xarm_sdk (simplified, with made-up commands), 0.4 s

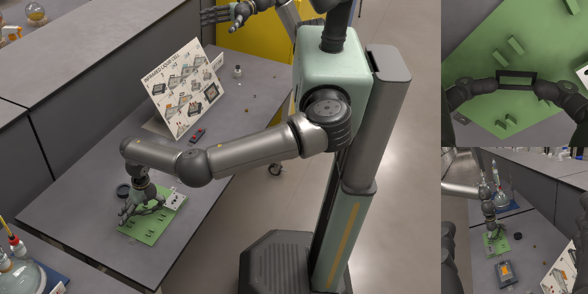R 401 -340 495, 66 74 -7, 74 -67 -5, 126, tips 0 -75 145, 23 74 147, 0 74 147, -23 74 147. L 609 165 20, 0 0 -100, -92 -39 0, 34, tips 0 28 129, 23 -89 140, 0 -24 130, -23 -92 138. Base. Camera 284 1030 1146, 6 -74 -67, -100 -8 0
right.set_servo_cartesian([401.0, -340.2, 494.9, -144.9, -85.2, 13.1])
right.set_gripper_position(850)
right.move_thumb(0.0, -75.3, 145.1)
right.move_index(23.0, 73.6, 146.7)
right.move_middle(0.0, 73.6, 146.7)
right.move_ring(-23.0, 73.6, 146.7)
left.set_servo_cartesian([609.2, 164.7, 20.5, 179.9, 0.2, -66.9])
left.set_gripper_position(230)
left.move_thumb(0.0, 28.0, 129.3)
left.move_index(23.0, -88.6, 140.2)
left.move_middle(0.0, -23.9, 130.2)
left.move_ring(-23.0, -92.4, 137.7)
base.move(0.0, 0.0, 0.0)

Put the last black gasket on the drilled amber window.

right.set_servo_cartesian([401.1, -340.1, 494.8, -145.9, -85.2, 14.0])
left.set_servo_cartesian([609.7, 164.0, 32.5, 179.8, -0.2, -81.5])
left.set_gripper_position(130)
left.move_thumb(0.0, 25.5, 128.3)
left.move_index(23.0, -93.4, 136.3)
left.move_middle(0.0, -19.6, 128.9)
left.move_ring(-23.0, -93.1, 137.2)
base.move(0.1, 0.1, 0.0)
